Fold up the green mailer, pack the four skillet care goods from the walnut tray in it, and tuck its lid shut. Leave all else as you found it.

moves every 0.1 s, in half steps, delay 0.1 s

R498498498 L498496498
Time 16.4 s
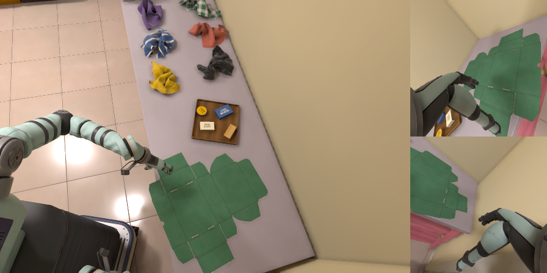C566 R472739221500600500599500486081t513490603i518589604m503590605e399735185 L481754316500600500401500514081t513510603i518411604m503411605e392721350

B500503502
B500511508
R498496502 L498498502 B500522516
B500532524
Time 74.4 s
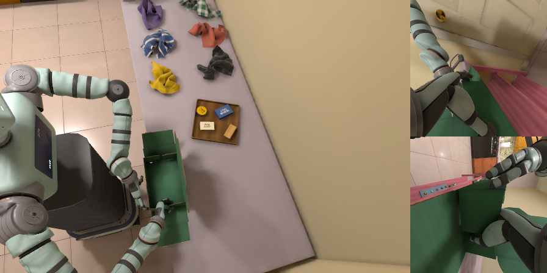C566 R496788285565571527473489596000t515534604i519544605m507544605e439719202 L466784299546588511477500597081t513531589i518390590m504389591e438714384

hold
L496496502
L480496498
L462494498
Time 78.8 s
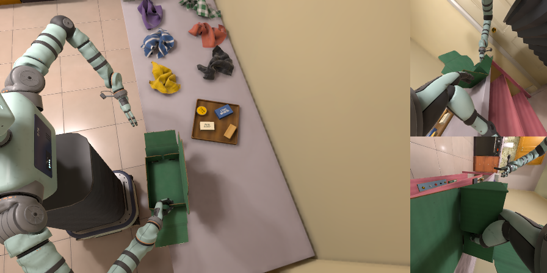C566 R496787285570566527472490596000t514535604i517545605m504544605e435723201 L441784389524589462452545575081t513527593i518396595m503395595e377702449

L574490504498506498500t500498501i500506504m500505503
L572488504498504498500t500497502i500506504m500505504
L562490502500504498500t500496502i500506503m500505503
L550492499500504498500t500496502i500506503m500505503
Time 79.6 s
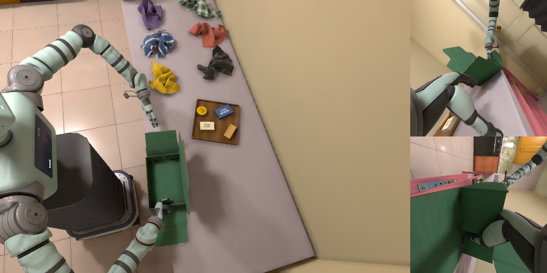C566 R496787285570566527472490596000t514536604i517545605m504544605e435723201 L466782387523587457458548577081t513519599i518409603m503407604e398705442

L520472420481504488500t500496502i500505502m500505501
L520468424479506490500t500496502i500505501m500505500
L522466426481508490500t500496502i500504500m500505500
L522464424483506492500t500495502m500506500
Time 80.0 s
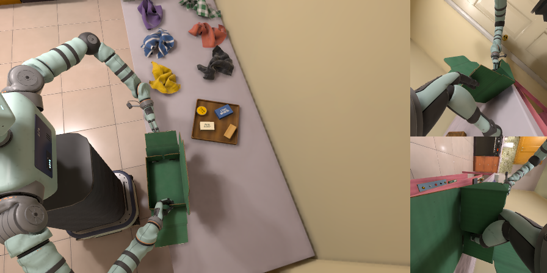C566 R496787285570566527472490596000t514536604i517545605m504544605e435723201 L471776370527579444466562571081t513514601i518416606m504414605e402711439

L522470420485508492500t500496502i500504500m500506500
Rt504532480 L523478418486508495500t500497502i500505500m500505500
L522488420490508497500t500497501m500505500
L522496422496508498500t500497501i500504500m500505500
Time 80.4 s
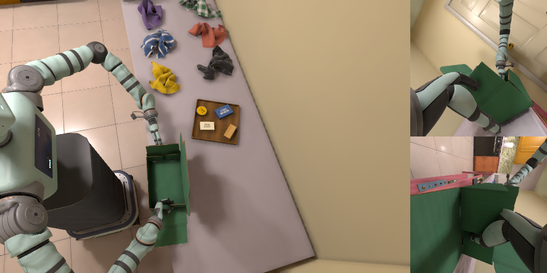C566 R496787285570566527472490596000t514536604i517545605m504544605e435723201 L477770352526571435473571565076t513510604i518422606m504421605e409717432

L524504426504506500500t500493501i500504500m500505500
L523510434512504503500t500493501i500504500m500505501
L519512456521504506500i500504500m500505500
Rt503531481i499477487m501484489 L512516481531504509500t500496500i500504500m500505500
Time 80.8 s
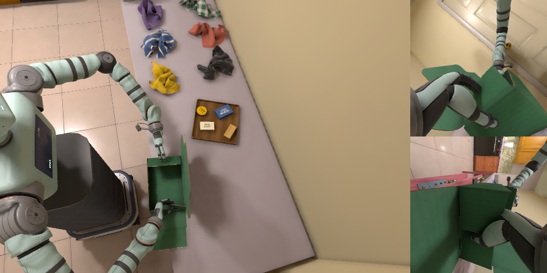C566 R496788285570566527472490596000t515536604i517546605m504543605e435723201 L482772337522574437475567570062t513502605i518429606m504427605e419719422

L509520495535502510500t500497500i500504500m500505500
L506522499535502508500t500497500i500505500m500505500
L506524503532504503500t500497500i500505500m500505500
L506524503526504499500t500497500i500505500m500505500
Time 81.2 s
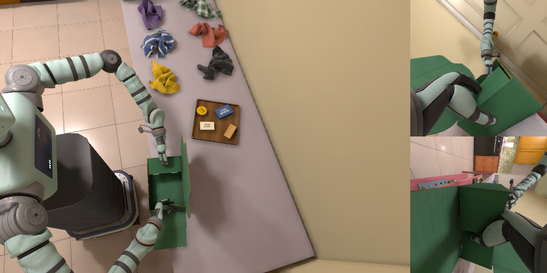C566 R496788285570566527472490596000t515536604i517546605m504543605e435723201 L484777335516589457474546585054t513498605i518432606m504431605e428709415

Rt502531482 L504524502523502494500t499497500i500500499m499500500
L502522502521502492500i500499500m500499500
L500520504523502490500t500497500
L498518504525502491500
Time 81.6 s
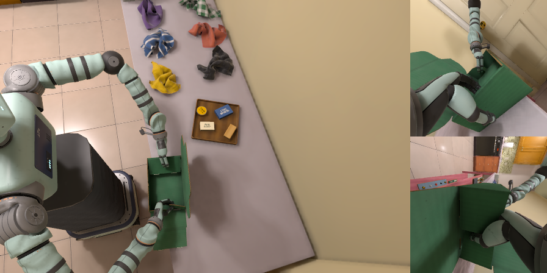C566 R496788285570566527472490596000t515536604i517546605m504543605e435723201 L485783336519594472478532592052t512495605i518432605m504431605e432704410

L498514502525500489500t500497500i500501500
L498510502526500487500t500497500i500501500
L496508504523500488500t500497500i500501500
L493506505521498488500t500497500i499500500
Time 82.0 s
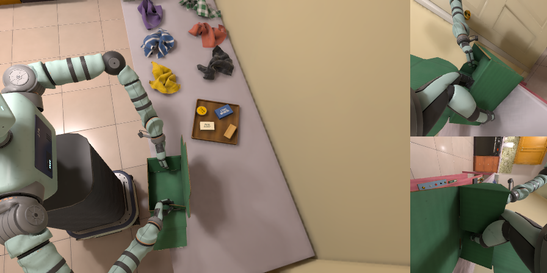C566 R496788285570566527472490596000t515536604i517546605m504543605e435723201 L485786337528596490480516597049t513492605i518430605m504431605e435699406

Rt501531481 L493504505516498486500t500497500i499500500
L493500505510500483500t500496500i500500499
L493500507504500484500i501500500
L495500508499500486500t500496500m500501500
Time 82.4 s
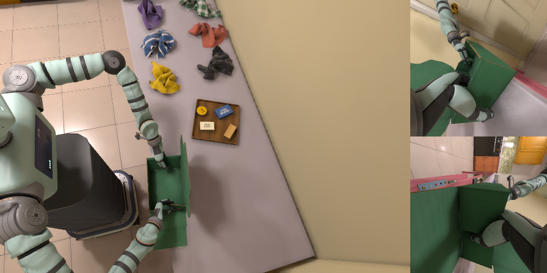C566 R496788285570566527472490596000t514536604i517546605m504543605e435723201 L484787338539592500481508598046t513488605i517429605m504430606e435698405

L495500508495502487500t500496500m500501500
L495498510495504489500t500496499i500501500
Rt501530482m501483488 L497498510493504491500t500495500i499500500m500501500
L497498510493504493500
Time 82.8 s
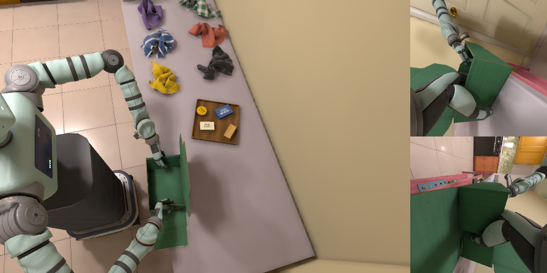C566 R496788285570566527472490595000t514536604i517546605m503544605e435723201 L484787340547588497483512598043t513484605i518428605m504429606e431704411

L497498510t500497500m500501499
L497498508498500498500t500496500i500501500m500501499
L497498506t500496500i501500500
Lt499496500m499500500
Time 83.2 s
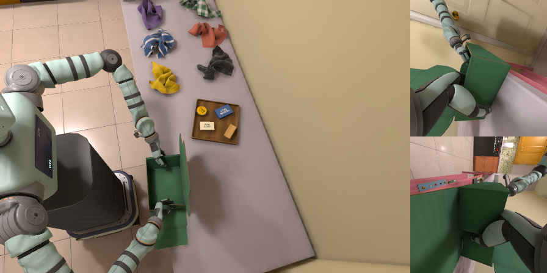C566 R496788285570566527472490595000t514536604i517545605m504544605e435723201 L484787341549587494485515598040t513480605i518426605m504428605e428707415

Lt499496500i500501500
Lt500496500
Li500501500
Lt500496500i500501500m501500500
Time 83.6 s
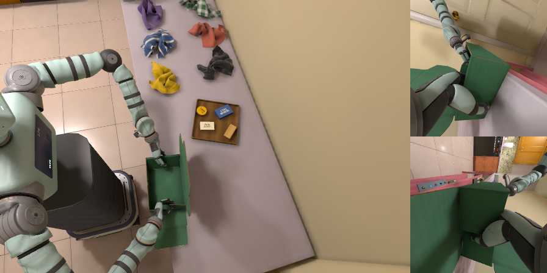C566 R496788285570566527472490596000t514536604i517545605m504544605e435723201 L484787341549587494485515598036t513475605i518425605m503427605e428708415

L498498502498502500500t500496500
L498498502494504499500t500496500
L500498502492504497500t500496500
Rt500530483 L500498504492504497500t500496500
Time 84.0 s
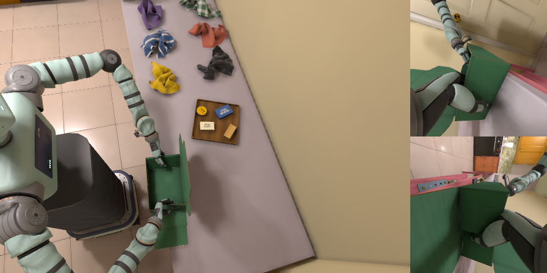C566 R496788285570566527472490596000t514536604i517545605m504544605e435723201 L484787341549587491487518597033t513471605i518425605m504426605e427709416

L498498504494502499500t500496500
Lt500496500
Lt500495500
Lt500492497i500507501m500503500
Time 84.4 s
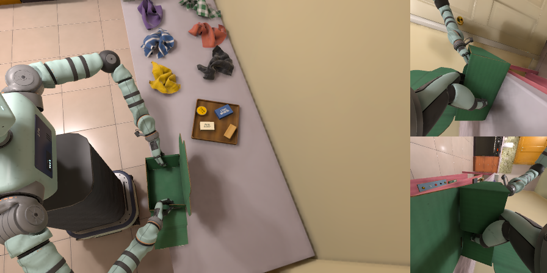C566 R496788285570566527472490596000t513536604i517545605m504544605e435723201 L484787341550586487488521597028t513466605i518424605m504426605e425712418

Lt502482491i499516500m500508499
L500498502496504498500t504472482i499525497m500513498
L498496500490506497500t505472481i499523496m500512498
L498496502484508496500t505471481i499524495m500512497
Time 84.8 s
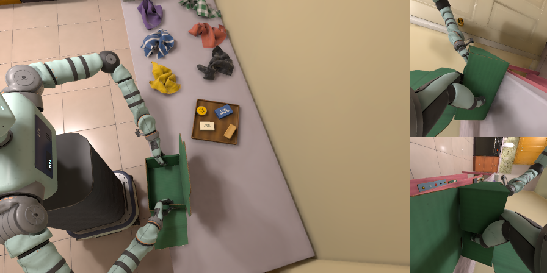C566 R496788285570566528472490595000t513536604i517545605m504544605e435723201 L484788341550585485490523597017t513460603i518430606m504431605e425713418

L498498504482510496500
L498498504482510496500i500521496m500509498
L498496504483510494500t505470481
L496498504485508494500
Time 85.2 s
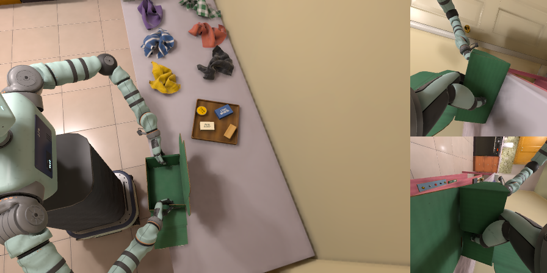C566 R495788285570566528472490596000t513536604i517545605m504544605e435723201 L484787341550582473495534594017t513463604i517433605m504434605e420720421

hold
L496498500500502498500
L496498498514496501500
L496498496522490504500t505467479i500518497m500506499
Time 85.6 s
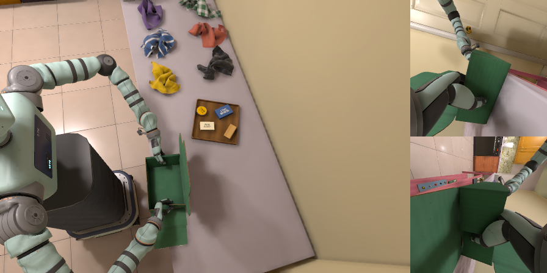C566 R495788285570566527472490596000t513536604i517545605m504544605e435723201 L484787341551582474495533594017t513463604i518433605m504434605e419722421

L497498494526486505500
L499498494524488504500t504470480i499520496m500508498
L500500498
hold
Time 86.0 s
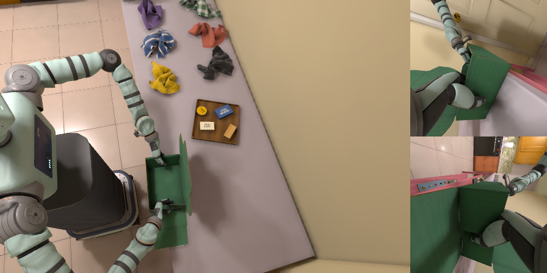C566 R496788285570566527472490596000t513536604i517545605m504544605e435723201 L484787341549587493485516598016t513461603i517432605m504433604e427709416

hold
L500500502494504497500
L500502502486508497500
Ri499478488m501482487 L500502504482510496500
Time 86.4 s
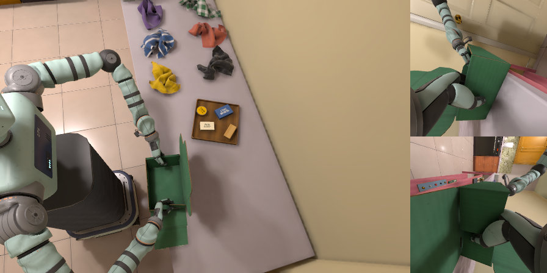C566 R496788285570566527472490596000t513536604i517545605m504544605e435723201 L484787341550586488488520597016t513461603i517432605m504433604e427710417

L500500504480510496500
L498500502482510496500t504472482
L498498502485508494500
L498498504
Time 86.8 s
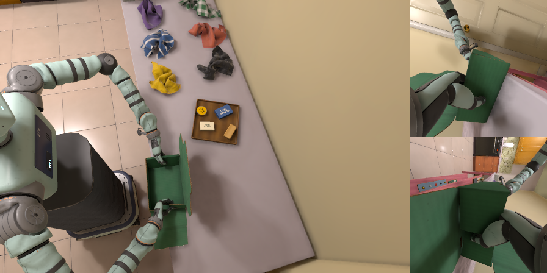C566 R496788285570566527472490596000t513536604i517545605m504544605e435723201 L484787341550582474495533594016t513461603i517433605m504433605e421720420

hold
L498498500506498501500
L498498498518492504500
L498498496522490504500
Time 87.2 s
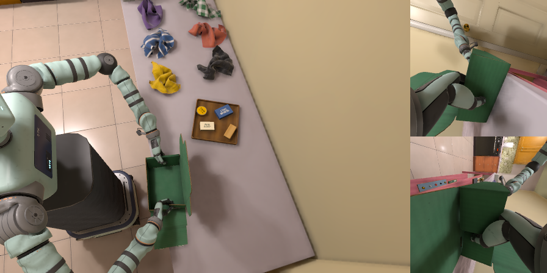C566 R495788285570566527472490596000t513536604i517545605m504544605e435723201 L484787341550584479492529595016t513461603i517433605m504433605e421719421

L499498494524488504500
L500500498516492504500
hold
hold
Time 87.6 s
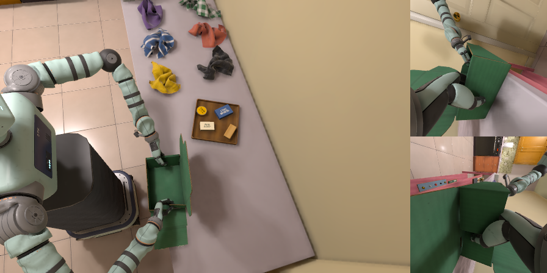C566 R496788285570566527472490596000t513536604i517545605m504544605e435723201 L484787341549587493485516598015t513461603i517433605m504433604e428708416

L500502502
hold
L500502500504498502500
L500502498511496509500
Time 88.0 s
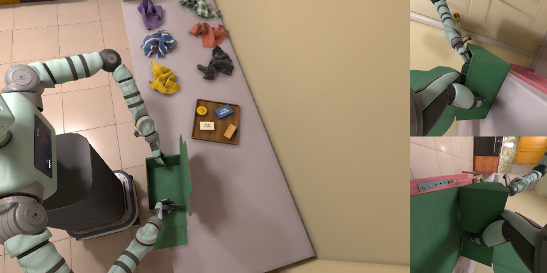C566 R496788285570566527472490596000t513536604i517545605m504544605e435723201 L484787341549587493485516598015t513461603i517432605m504433604e428708416

Rt499530483 L500504498520494518500
L502506498526490525500
L502506498529488527500
L502508498529488527500
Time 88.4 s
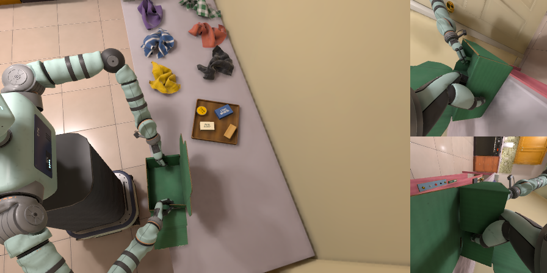C566 R496788285570566527472490596000t513535604i517545605m504544605e435723201 L484787341536593507479501598016t512461603i516432605m503432604e435695405

L504510500530488525500
L504510502524490519500
L502508504515496510500
L499506506502500504500
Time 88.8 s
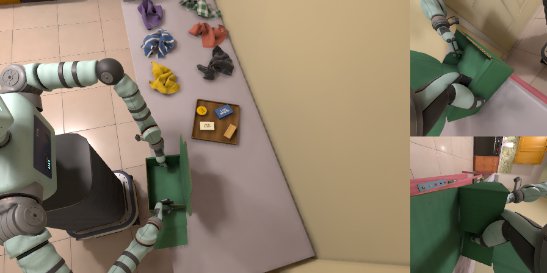C566 R496788285570566527472490596000t513535604i517545605m504544605e435723201 L484787341522595524474481595012t512460603i517436604m504435603e440681381

L500504504490502499500t505471483i501517496m500507499
L498500502484504496500t504476487i501517495m500507499
L498500502480506496500m500508499
L498500502478506496500t505475486i499519495m500509498
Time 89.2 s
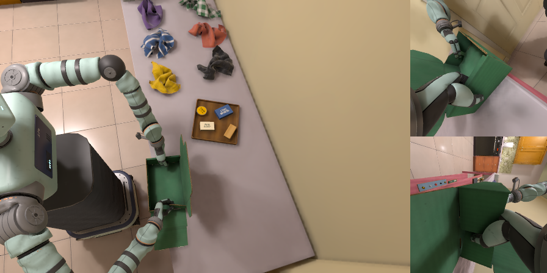C566 R496788285570566527472490596000t513535604i517545605m504543605e435723201 L484787342523596516476490597004t512455602i518439604m504437604e440683387

L496500502478506496500t505474485
L496500502480506496500
L498498502482506496500
L500498502486504497500i500520494m500511497
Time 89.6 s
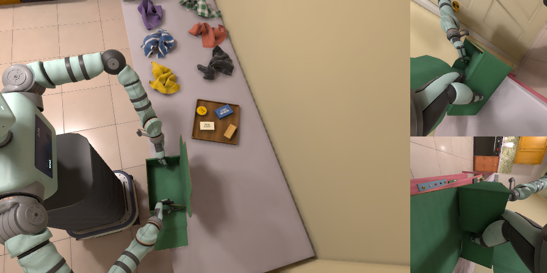C566 R496788285570566527472490596000t513535604i517545605m504543605e435723201 L484788342526596500480505598003t512453602i517438605m504436605e437692401

L500498502490502497500t505479487i500519494m500510497
L498498502494502499500t503486493i500514496m500507498
hold
hold
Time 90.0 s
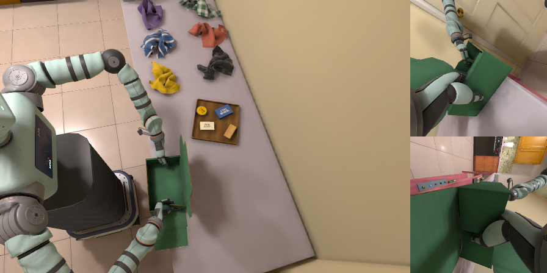C566 R496788285570566527472490596000t513536604i517545605m503543605e435723201 L484788342527596494482511598004t512454602i518438605m504437605e435696406

Li499513497
L498498502
hold
L498498504
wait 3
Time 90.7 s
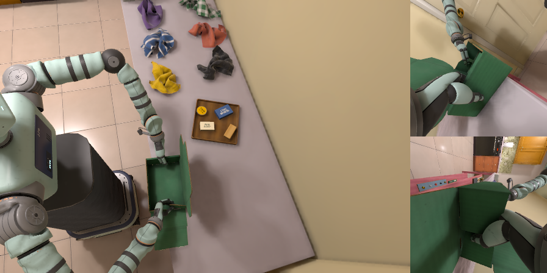C566 R496788285570566527472490596000t513536604i517545605m503543605e435723201 L484788342527596494482511598004t512454603i518438605m504437605e435696406

R498502502500500502500 L497498508501500486500
R498502502499500506500 L495498514503500474500
R500502502499500506500 L496498518505498470500t504482490i500516495m500508497
R500504502499500506500 L498500518505498472500t505479488i500518495m500509497
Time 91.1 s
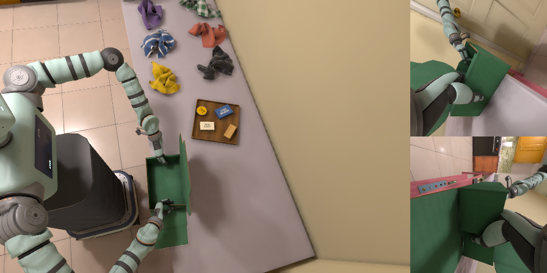C566 R496788285568568527473489596000t512535604i517545605m503544605e436721201 L484788343538592496483511598004t513454603i518438605m504437605e432700410

R500504502499498506500 L499504510502500482500t505475485i499520493m500510496
L500510504501500492500
R500504500502500502500t501531482i499480489m501481486 L500514502m500510497
L500518502
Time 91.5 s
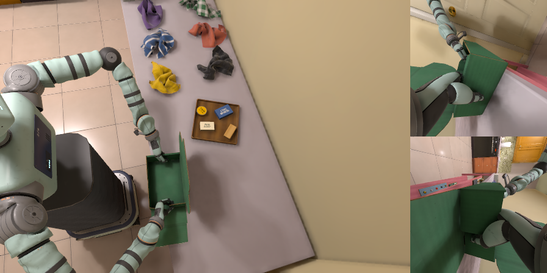C566 R495788285566570527473489596000t512535604i517544605m503544605e438720202 L484788345548588499482511598003t512454603i518439604m503438604e429705415

R500502502500500500500 L500520504
L500522504t507470480i500518495m500509498
L502522504
L502524504
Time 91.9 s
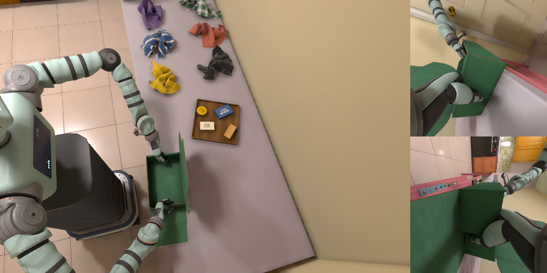C566 R495788285566571527473488596000t512535604i517544605m504544605e438720202 L484789345548588499482511598003t510455603i517440604m503438604e428707415

L502524504
L502524504
L502524504
L502526504
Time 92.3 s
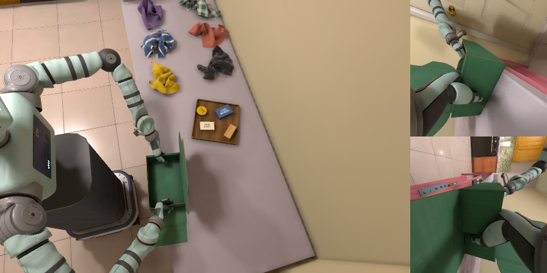C566 R495788285566571527473488596000t512535604i517544605m504544605e438720202 L484789345547588499481511598003t509454602i517440604m503438604e428707415

Rt502531482i498481489
hold
hold
Rt500517493i499490496m500490494 L502518504
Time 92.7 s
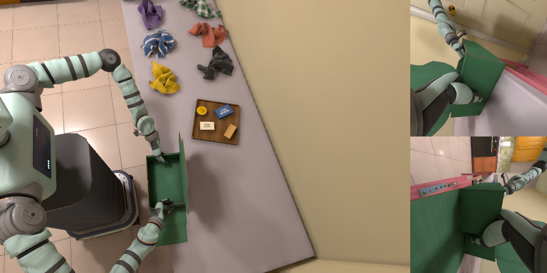C566 R495788285566571527473488596000t512534604i518544605m504543605e438720202 L484789345547588499481511598003t509454602i517440604m503438604e428707415

R504498502500498502500t499500500i499500500m500500501 L502512504
R504476500499498512500t500499500i499501500m501501500 L502506504
R506450499498500522500t500499500i499502500m502501500 L502500504
R506438497497502528500t500499499i500502499m501502499
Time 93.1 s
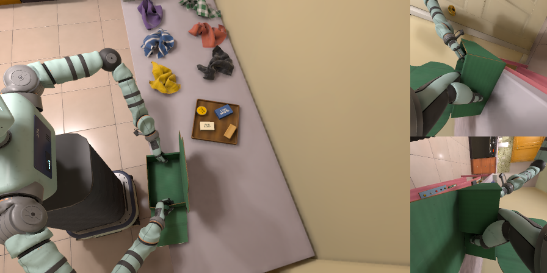C566 R495785285561575527474487596001t512532605i518545605m503546606e440717202 L484789345547588499482511598003t510454602i518439604m503437605e428706415

R503438492499502530500t500499499i500503500m501502499 L498500502
R495450485505506531500t500492499i500509500m501509499
R492466479511510529500t501487500i500514501m500514500 L494500503
R489482473519516528500t501483500i500517500m500516500 L484500518500496498500
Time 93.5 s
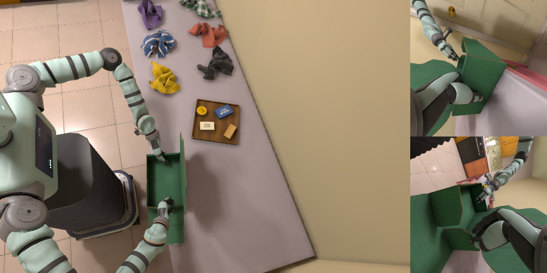C566 R495774282544586526481480596011t512527604i518551605m504552605e444700202 L484789346548588499483511598003t510454602i518439604m503437605e428706416

R487494467523520527500t501482500i500518500m499517500 L472500537500490498500
R485500466525522527500t500482500i500518500m500517500 L465500551500488500500
R483502466526522525500t500482500i500518500m500518500 L462500556500486500500
R483504466526522525500t500484500i500514500m500518500 L462500554500486500500
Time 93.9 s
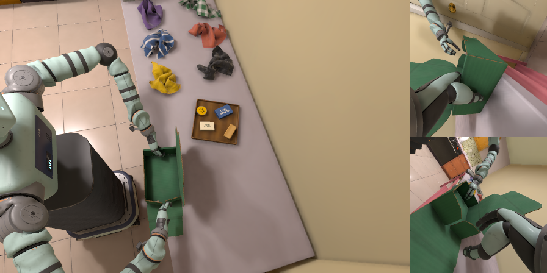C566 R492773275529588536502461592055t513506604i518574606m504573605e437703197 L478789354548588503475511596003t510454602i518439604m503437605e422707423

R483504466526522525500t500482497i500517496m500518498 L467500549500488500500
R485504466524522523500t500484494i500517492m500518494 L481500528t507472481
R489504473520518520500t498487494i500513493 L493500509500498498500
R494502485513510511500t499492496 Lt507474484i499517496m500509497
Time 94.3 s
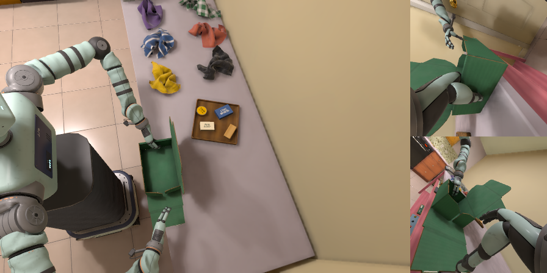C566 R489775268521585548525448582081t513485601i518595601m504596602e429707193 L473789362548588506469511594003t510454602i518439604m503437605e414708431

R496500496t501496498 Lt507473483i499518495m500510497
Rt501498499 Lt508472481i499519494
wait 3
R496498502
R494498503
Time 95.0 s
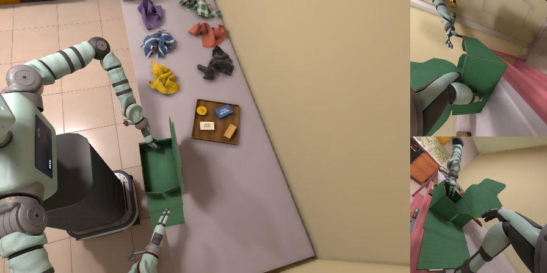C566 R489775266519584551529445579081t513479598i518600598m504600599e428708192 L473789362548588506468511594003t510454602i518439604m503437605e414709431

hold
hold
hold
R493498531506492497500
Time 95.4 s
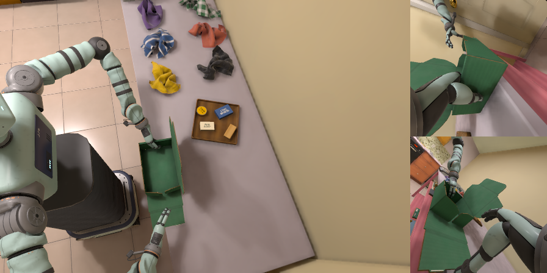C566 R488775267519584551528445579081t513479598i518600598m504600599e427708192 L473789362548588506468511594003t510454602i518439604m503437605e414709431

R487500565513484491500
R482502591517476488500
R479502606520472486500
R479502604518476486500
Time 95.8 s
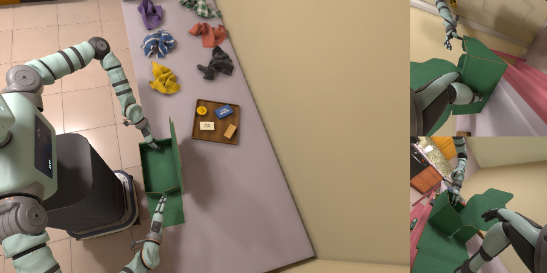C566 R485776283517577562513436576081t513479598i518600598m504600599e431716196 L473789362548588506468511594003t510454602i518439604m503437605e414709431

R480504594515480490500
R482502577509488495500
R486500559502496498500
R487500551
